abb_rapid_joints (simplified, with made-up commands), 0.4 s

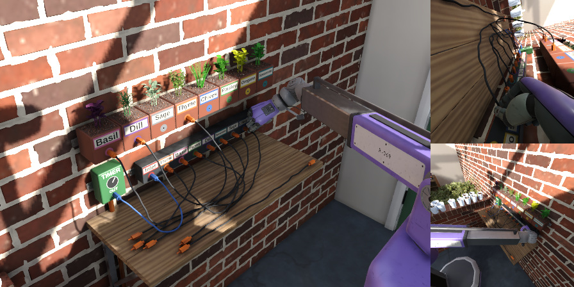R joints 31 82 277 51 -74 -140, 809 -289 92, 60 -6 -79, 10 99 0, 0, tips 19 46 121, 17 62 122, 6 34 74, -8 29 64, -17 31 56. Torso joints 709. Base. Camera -27 817 878, 58 -62 -53, -73 -68 0
MoveAbsJ [31.2,81.6,277.3,51.3,-74.3,-139.6], v10, fine, tool0;
g_MoveTo 0.0;
Set_thumb [19.4,45.9,121.5];
Set_index [17.4,62.4,122.4];
Set_middle [6.3,34.0,73.6];
Set_ring [-8.1,29.0,64.0];
Set_little [-17.1,31.1,56.4];
Set_torso [709.3];
Set_base [0.0,0.0,0.0];

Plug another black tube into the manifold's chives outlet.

MoveAbsJ [31.0,81.5,282.3,51.5,-73.1,-139.5], v50, fine, tool0;
Set_thumb [18.7,66.7,110.5];
Set_index [19.2,41.9,115.7];
Set_middle [7.1,33.0,70.3];
Set_ring [-8.1,28.8,63.6];
Set_little [-16.9,31.3,57.2];
Set_base [0.2,0.0,0.0];
